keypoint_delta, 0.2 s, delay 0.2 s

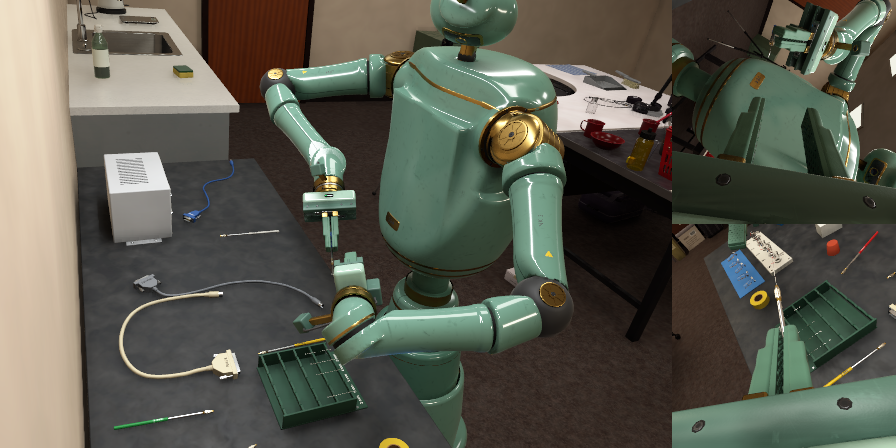R 58 583 960, 10 45 -89, -99 17 -2, 2. L 92 539 813, 3 13 99, -26 -96 13, 34. Camera 816, 6 49 87, 99 -11 0

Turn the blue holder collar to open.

R501477503539492509548491502 L498503508504507500496496501
